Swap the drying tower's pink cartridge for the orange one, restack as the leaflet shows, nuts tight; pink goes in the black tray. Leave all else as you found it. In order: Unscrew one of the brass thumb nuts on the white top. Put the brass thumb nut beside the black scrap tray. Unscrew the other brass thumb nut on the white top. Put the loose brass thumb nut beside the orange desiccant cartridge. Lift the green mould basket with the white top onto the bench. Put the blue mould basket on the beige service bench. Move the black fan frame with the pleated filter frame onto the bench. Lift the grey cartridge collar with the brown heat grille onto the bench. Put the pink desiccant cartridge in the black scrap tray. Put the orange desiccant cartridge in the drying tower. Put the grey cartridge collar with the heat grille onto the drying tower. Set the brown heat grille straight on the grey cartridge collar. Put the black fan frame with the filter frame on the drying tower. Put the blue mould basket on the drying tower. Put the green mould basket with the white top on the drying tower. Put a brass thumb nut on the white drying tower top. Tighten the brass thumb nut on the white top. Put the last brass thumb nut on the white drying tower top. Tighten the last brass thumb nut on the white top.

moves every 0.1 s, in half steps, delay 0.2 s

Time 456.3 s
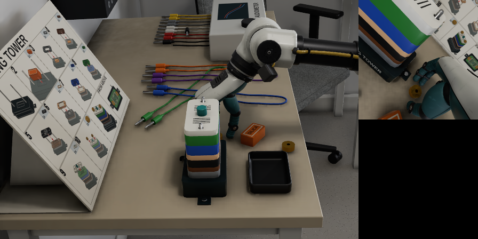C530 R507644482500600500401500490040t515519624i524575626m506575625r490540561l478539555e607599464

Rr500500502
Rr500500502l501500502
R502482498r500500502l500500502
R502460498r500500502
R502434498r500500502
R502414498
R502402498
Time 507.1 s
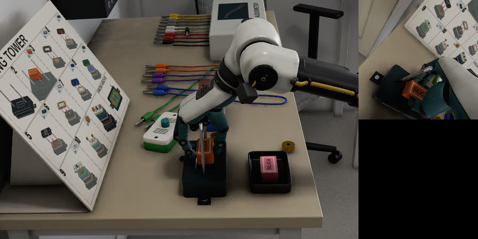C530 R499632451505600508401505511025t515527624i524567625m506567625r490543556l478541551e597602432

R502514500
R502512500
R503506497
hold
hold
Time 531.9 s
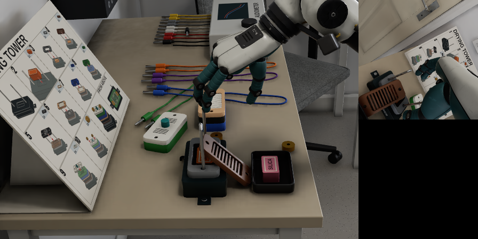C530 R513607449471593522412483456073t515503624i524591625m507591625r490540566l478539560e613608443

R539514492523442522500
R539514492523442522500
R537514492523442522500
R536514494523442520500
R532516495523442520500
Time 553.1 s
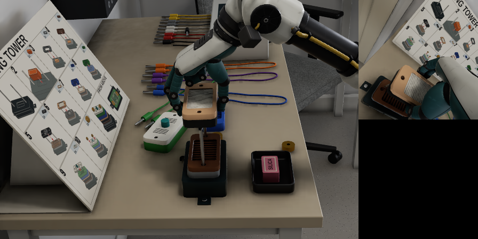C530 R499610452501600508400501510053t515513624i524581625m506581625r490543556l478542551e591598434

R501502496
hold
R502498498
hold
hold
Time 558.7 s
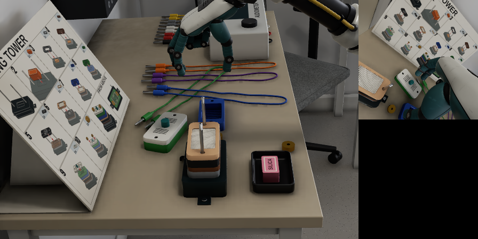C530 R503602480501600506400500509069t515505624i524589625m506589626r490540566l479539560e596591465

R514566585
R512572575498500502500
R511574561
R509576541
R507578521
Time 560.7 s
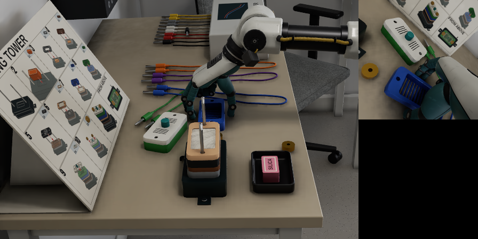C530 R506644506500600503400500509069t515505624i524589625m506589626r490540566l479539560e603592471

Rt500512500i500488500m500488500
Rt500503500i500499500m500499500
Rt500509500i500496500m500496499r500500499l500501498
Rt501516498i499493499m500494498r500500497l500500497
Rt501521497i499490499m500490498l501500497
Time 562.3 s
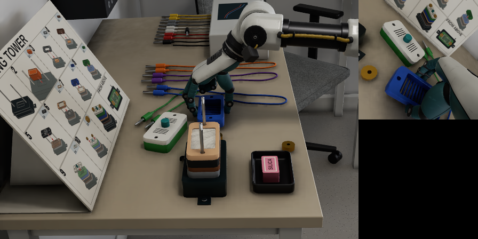C530 R506640506500600503400500509053t515514624i524581625m506582625r490541557l479540552e603592471

R500406482r500501499l500501499
R497408466
R495410446
R493414430
R493418420
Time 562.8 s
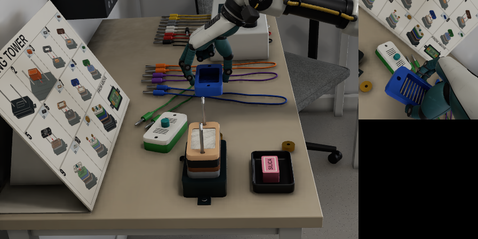C530 R505618502500600503400500509053t515514624i524581625m506582625r490542556l478542551e604589476

R489426412
R490440406
R488456398
R490478394
R489490390
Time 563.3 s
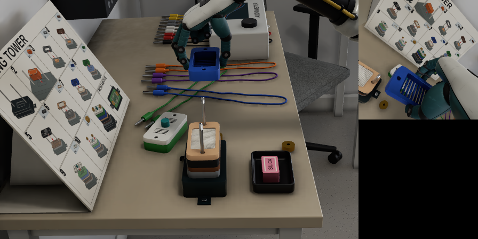C530 R503602481500600503400500509053t515514624i524581625m506582625r490542556l478542551e597590467

R489496392
R490500406
R492508426
R497516456
R500526480
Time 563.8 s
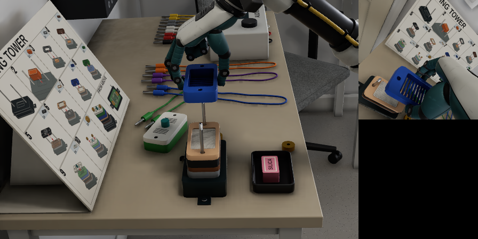C530 R500601455500600503400500509053t515514624i524581625m506582625r490542556l478542551e589596440

R503526495
hold
R502500498
hold
hold
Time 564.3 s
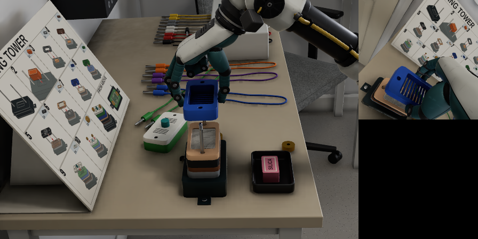C530 R500606453500600503400500509053t515514624i524581625m506582625r490542556l478542551e590597437

R502502498500502500500
R502510498
R502514498
R501508496
R501504496
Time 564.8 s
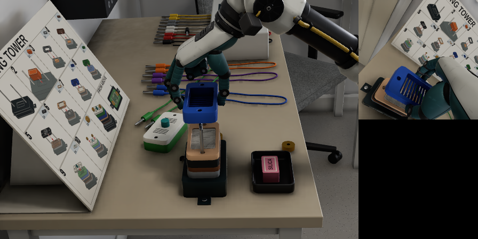C530 R499608453500600503401500510053t515514624i524581625m506582625r490542556l478542551e591598437

R501500494
R502498498
R500498500
R500498502
R504496501
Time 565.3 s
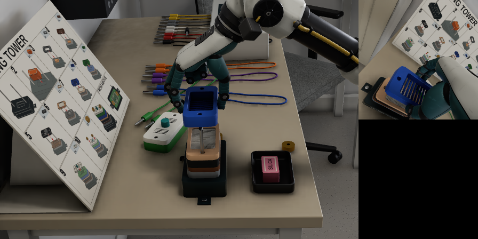C530 R499609452501600503401500510053t515514624i524581625m506581625r490542556l478542551e591598437

R506496499
R507496496
R503500495
R499502496
hold
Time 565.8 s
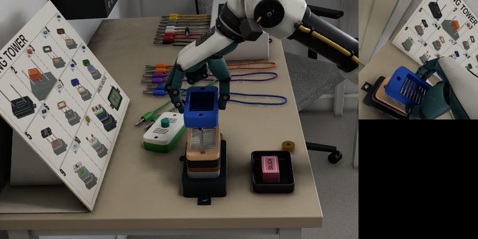C530 R500609453500600503401500510052t515514624i524581625m506581625r490542556l478542551e592598437

hold
hold
R503504495
R501510494
R499510496
R498502500
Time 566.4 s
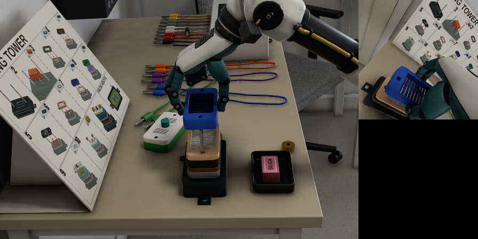C530 R499611452501600503401500510052t515514624i524581625m506581625r490542556l478542551e592599436

R501498504i500490499r500501500
R505500505
R506500501
R507498494
R505500495
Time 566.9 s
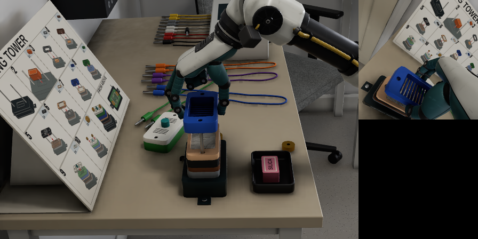C530 R499612453501600503401500510053t516513625i524581625m507581625r490543556l478542551e593599437

R501502496
hold
hold
R502496498
hold
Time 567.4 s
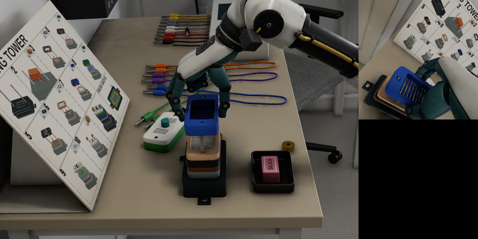C530 R499613453501600503401500510053t515513624i524581625m507581625r490543556l478542551e593600437

hold
R502518498
R502540498
R503550497
R502540498
R502522498
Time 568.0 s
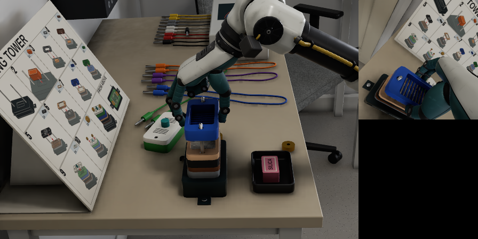C530 R499617452501600503401500510053t515513624i524581625m507581625r490543556l478542551e595600436

hold
hold
hold
Rt501511499i500495500m499495500
Rt501500500i500499500m500499500
Rt500498500i500502500m500502500
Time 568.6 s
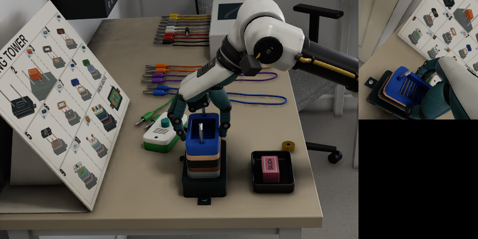C530 R499623452501600503401500510053t515513624i524581625m507581625r490543556l478542551e597602436

Rt500496500i500504500m500504500
Rt500492500i500508500m500508500r500499502l500499501
Ri500506500m500506500r500500504l501498505
Rt500496500m500503500r500499504l500499504
Ri499500500l501498504
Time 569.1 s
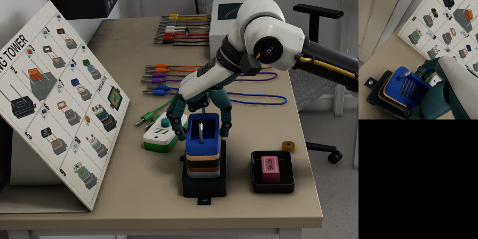C530 R499623452501600503401500510063t515508625i524586626m506586625r490543556l478541551e596602436

R502496500r500497504l500499504
Rt500501500r500498504
R502482500r500499505l500501503
R502460498r500500502l501500502
R502434498r500500502
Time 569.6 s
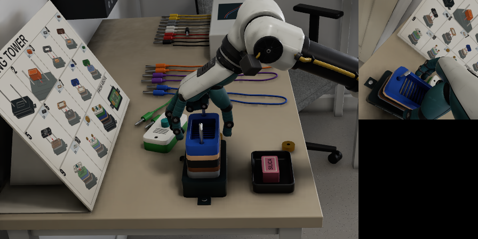C530 R499623453501600503401500510070t515504625i523589626m506589625r490540564l478539558e596602436

R502416500
R495410513498502500500
R483420536498508500500
R469442564498516500500
R457470585498524500500
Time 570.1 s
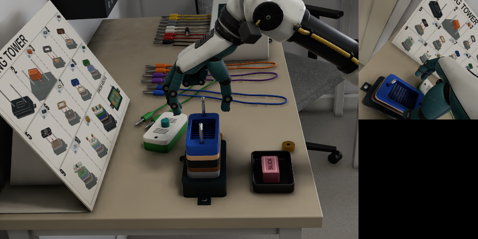C530 R499608453500600503401500510069t515505625i523589626m506589625r490540566l479539560e591598438

R452488598498526500500
R448496603498528500500
R452502598498528502500
R455516587500528502500
R466536569500522502500
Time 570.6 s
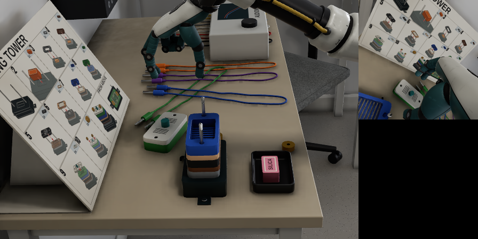C530 R487601477501600500405501531069t515505625i523589626m506589625r490540566l479539560e579583451

R478558541
R492578518
R499586504
R503586497
R503582497
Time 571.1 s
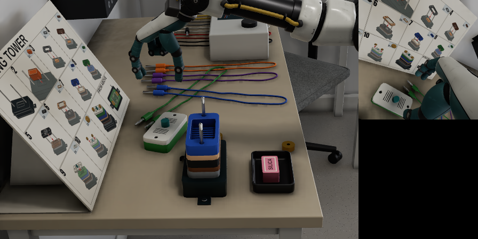C530 R480614489500600499409501542069t515505625i523589626m506589625r490540566l479539560e576579452

R503576497
R502560498
R502536498
R503514497
R503500497
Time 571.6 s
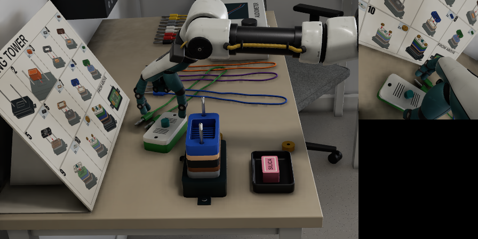C530 R480633489500600500409500542069t515505625i523589626m506589625r490540566l479539560e577580450

hold
hold
R502508498
R502520498500498500500
R503530495
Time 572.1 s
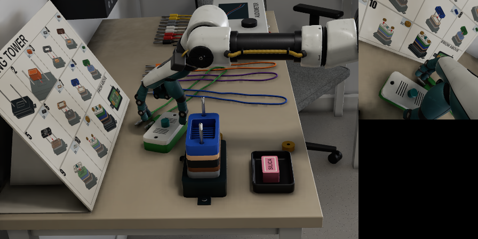C530 R480634489500600500409500542069t515505625i523589626m506589625r490540566l479539560e577581450

R503530497
R503528497
R502522498
R503512497
hold
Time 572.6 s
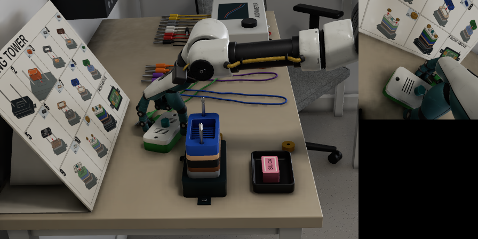C530 R480642489500600500409500541069t515505625i523589626m506589625r490540566l479539560e575579449

hold
Rt500505500i500495500m500494500
Rt500511500i500489500m500488500
Rt500511500i500489500m500489500
Rt500505500i500498500m500498500r500500499
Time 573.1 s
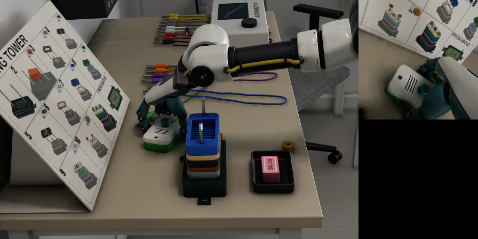C530 R480644489500600500409500541067t515506625i523588626m506588625r490540566l479539560e574578449

Rt500511499i500498500m500497499r500500497l500500498
Rt501519497i499494499m500493498
Rt501519497i499492499m500492498r500500497l501500497
Rt501520497i499488499m499488498r500500497
Rr500500497l501501497
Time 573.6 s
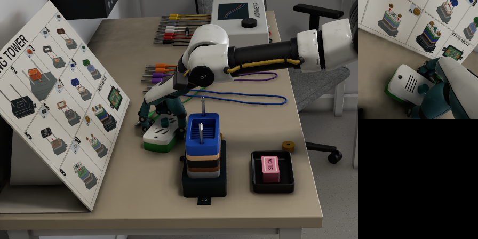C530 R480644489500600500409500541053t515514624i523582625m507582625r490540564l479539558e574578449

Rt501520497r500500497
Rr500500497l500500498
Rr500501497l500500498
R502482498
R502460498
